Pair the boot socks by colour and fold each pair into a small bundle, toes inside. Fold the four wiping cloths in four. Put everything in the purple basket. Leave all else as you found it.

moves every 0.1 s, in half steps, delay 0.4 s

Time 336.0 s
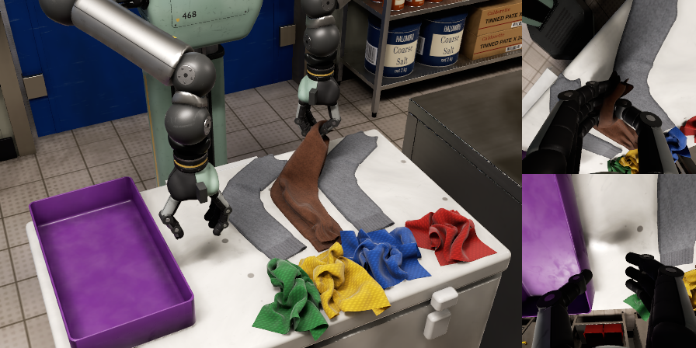C537 R469703481500600500591500542049t500465645i523533647m500532647r477533646e414609527 L531705565500600500593500464002t500507643i523495645m500488647r477496644e580605612

L494492470498486499500
L495492468498484499500
L494492466498484499500
L494494466500486500500
L494496466500486500500
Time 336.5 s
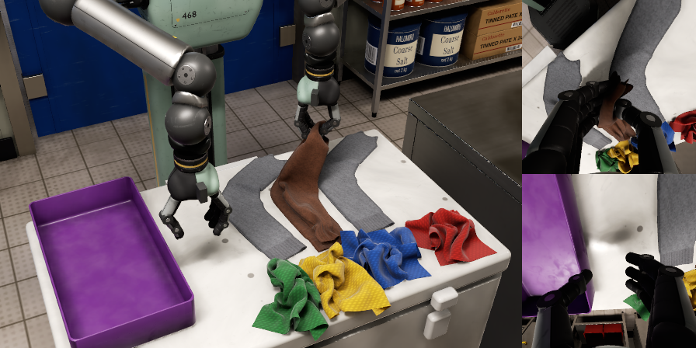C537 R469703481500600500591500542049t500465645i523533647m500532647r477533646e414609527 L530701557500600501597500477002t500507643i523495645m500488647r477496644e576604608

L494496466498484499500e474500477
L496498466498484499500e472494478
L498500467498486499500e469488480
L497504469500486500500e472494478
L497508469500486500500
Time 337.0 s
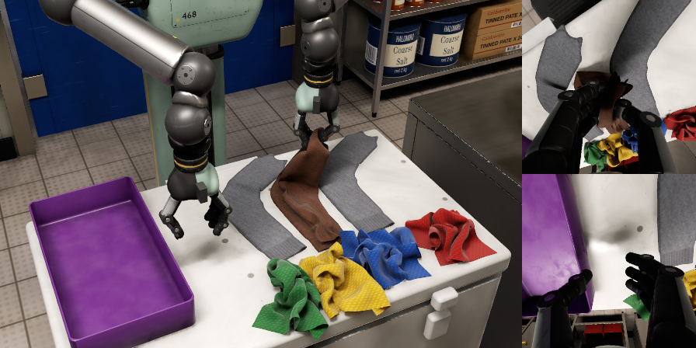C537 R469703481500600500591500542049t500465645i523533647m500532647r477533646e414609527 L528700547500600501600500490002t500507643i523495645m500488647r477496644e571604602

L497512469500486500500m500508497
L497512469498486499500
L497514469497486501500
L498516471497486501500
L498516471498484499500
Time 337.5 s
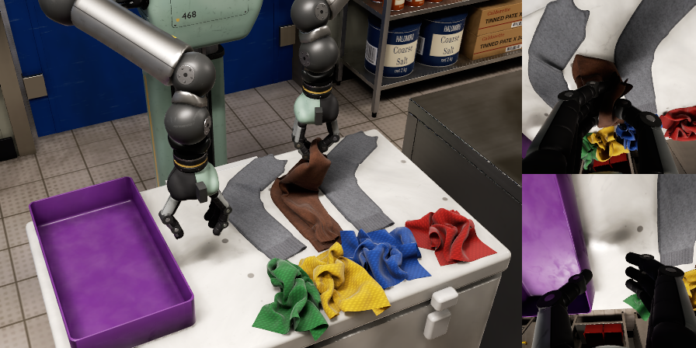C537 R468703481500600500591500542049t500465645i523533647m500532647r477533646e413609527 L527701537500600501600500506001t500507643i523495645m500488647r477496644e562604596

L498516471500486500500
L500518472502488501500
L502518473504488501500
L499518474507490503500
L499520474507492503500
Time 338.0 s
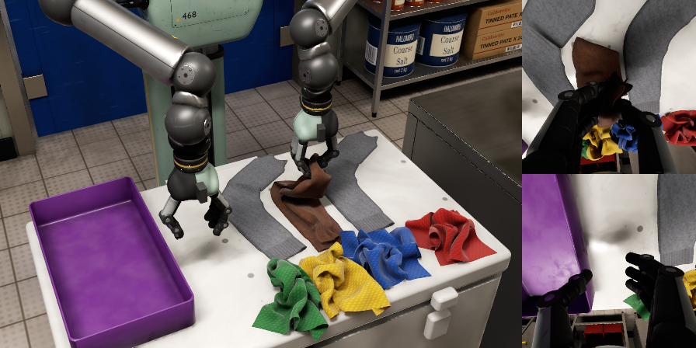C537 R469703481500600500591500542049t500465645i523533647m500532647r477533646e413609527 L527705529500600500598500518001t500507643i523495645m500488647r477496644e559608591

L500522477507492503500
L502524477509490504500
L502526479509490504500
L501526481507492503500
L500514489
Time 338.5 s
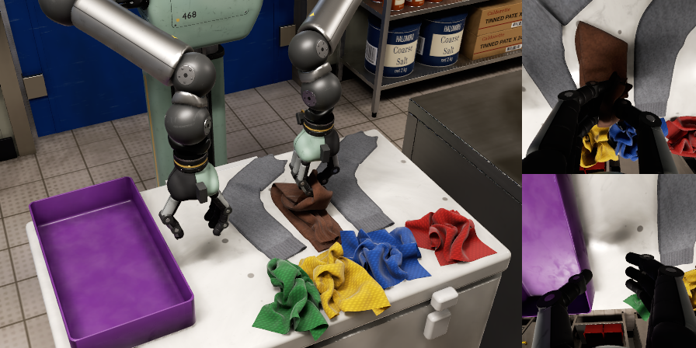C537 R469703480500600500591500542049t500465645i523533647m500532647r477533646e413609527 L527711521498600505596500528001t500507643i523496645m500488647r477496644e550614584

hold
hold
L502498505
hold
hold
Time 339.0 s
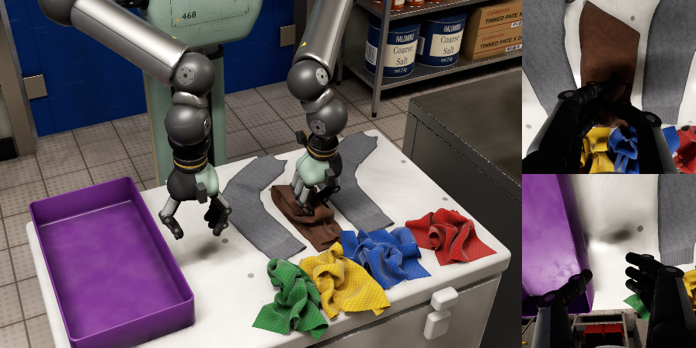C537 R468703480500600500591500542049t500465645i523533647m500532647r477533646e413609527 L527717515495599513594501535001t500507643i523496645m500488647r477496644e538623578

L500504506
L499508508
L498508510
L498508510
L498508510
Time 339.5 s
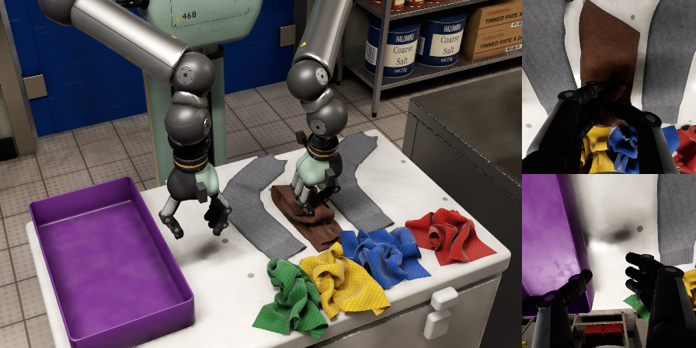C537 R468703480500600500591500542049t500465645i523533647m500532647r477533646e413609527 L527717515495599513594501535001t500507643i523496645m500488647r477496644e538623578

L499508508
hold
hold
hold
hold
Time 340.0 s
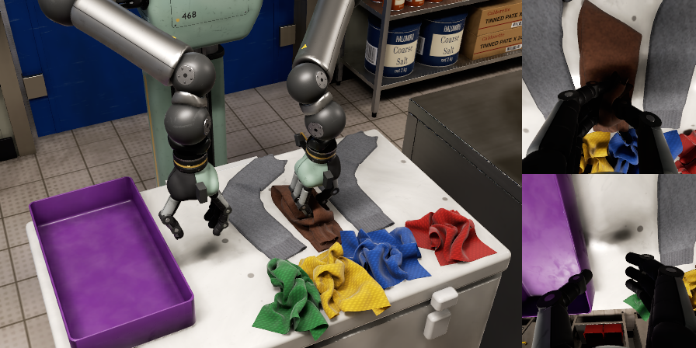C537 R468703480500600500591500542049t500465645i523533647m500532647r477533646e413609527 L526720516495599512594501535001t500507643i523496645m500488647r477496644e540624578

L502500505
L502500507
hold
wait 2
Lt500497498i500499500m500506498r500498501
L502498505t500507500i500490501m500497499r500489502
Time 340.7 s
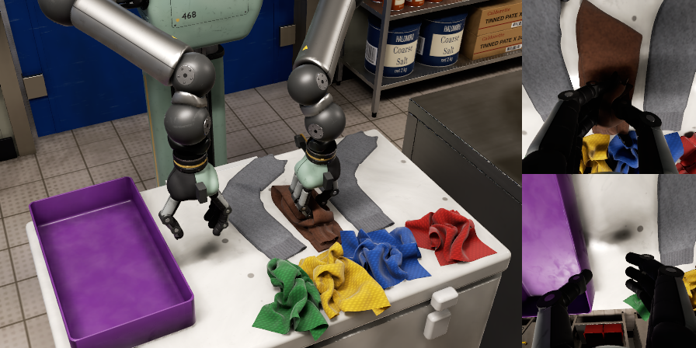C537 R468703480500600500591500542049t500465645i523533647m500532647r477533646e413609527 L526721516495599512594501535001t500507643i523496645m500488647r477496644e541624578

Lt500519502i500480502m500488500r500480503
Lt500522502i500480502m500484500r500480502
Li500484501r500484501
hold
hold
hold
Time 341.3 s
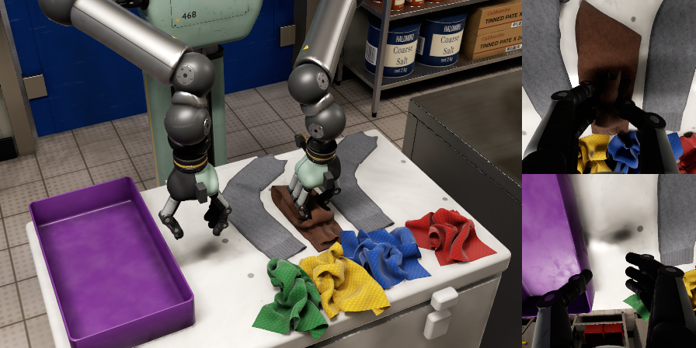C537 R468703480500600500591500542049t500465645i523533647m500532647r477533646e413609527 L527720517495599512594501535016t500516644i523484646m500482647r477484646e541624579

hold
hold
hold
hold
hold
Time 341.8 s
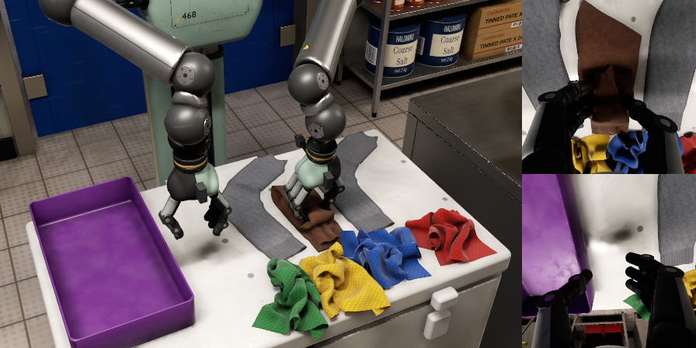C537 R468703480500600500591500542049t500465645i523533647m500532647r477533646e413609527 L527720517495599512594501535040t500530645i523472647m500472647r477472647e541624579

L499484504
L499470504
L501464503
L500466504
L500470504
L500474504
L502476505500502500500
L502480505500504500500
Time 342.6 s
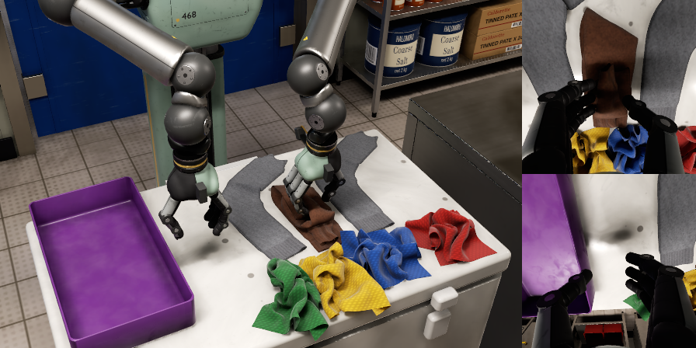C537 R468703480500600500591500542049t500465645i523533647m500532647r477533646e413609527 L526715516495599512594501535040t500530645i523472647m500472647r477472647e541621579

L505484510497510501500
L509484516496514500500e515480510
L517484522496514499500e522476515
L520486527496514499500
L524486533497514501500
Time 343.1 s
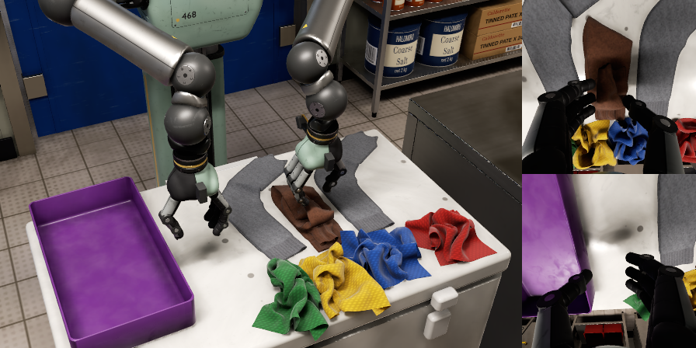C537 R468703480500600500591500542049t500465645i523533647m500532647r477533646e413609527 L526709517495599512595501533040t500530645i523472647m500472647r477472647e541617580

L528488539497514501500
L532488545496514500500
L537488549496514500500
L541488554496514499500
L545488560496516499500
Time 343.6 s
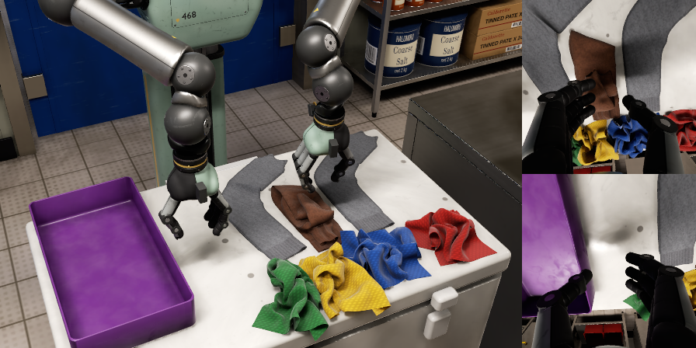C537 R468703480500600500591500542049t500465645i523533647m500532647r477533646e413609527 L531705523497599509598501519040t500530645i523472647m500472647r477472647e550611585

L548490564498516499500e553480552
L551492567497514501500e551482556
L554492570497514501500
L559492576498514499500
L562494579496514499500
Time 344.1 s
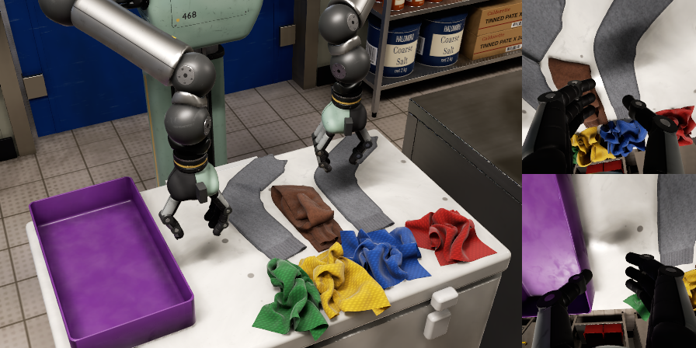C537 R469703480500600500591500542049t500465645i523533647m500532647r477533646e413609527 L542702537498600505600501505040t500530645i523472647m500472647r477472647e566605597

L562494579496514499500
L566496585498516499500
L561496581498514499500e540502586
L537498553498508499500e522502554
Le505500515
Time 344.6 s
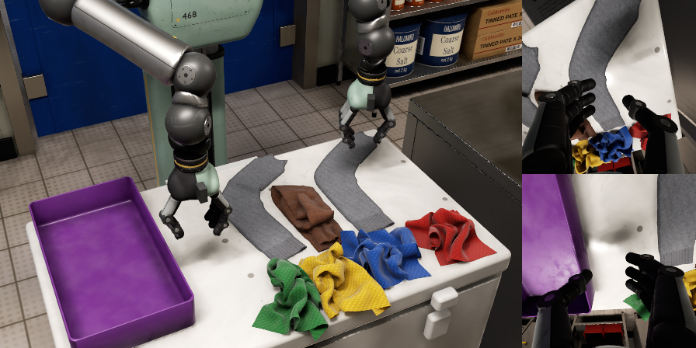C537 R469703481500600500591500542049t500465645i523533647m500532647r477533646e413609527 L560701558499600502600501490040t500530645i523472647m500472647r477472647e584602622

hold
L497498497
hold
hold
hold
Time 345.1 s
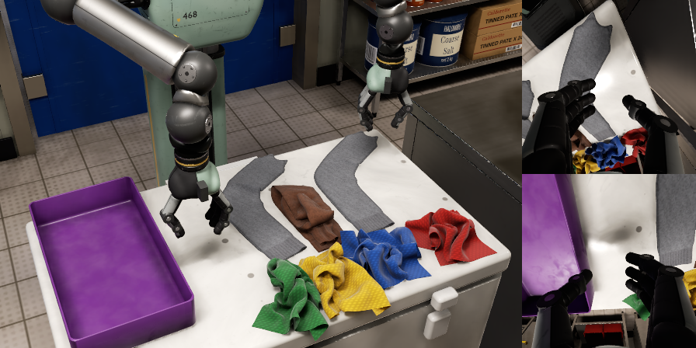C537 R469703481500600500591500542049t500465645i523533647m500532647r477533646e414609527 L568701570500600500599500484040t500530645i523472647m500472647r477472647e590602635

L497498501
hold
hold
hold
hold
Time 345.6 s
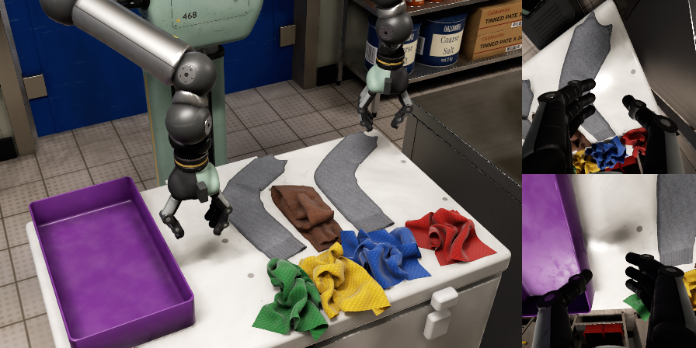C537 R469703481500600500591500542049t500465645i523533647m500532647r477533646e414609527 L568701569500600500599500484040t500530645i523472647m500472647r477472647e590602635

R538498517498500499500t500498500i500502500m500503500r500502500
R578500532
R593500536498500499500m500502500
R591500535496500499500
R586502533
R577502530497500497500e569506516
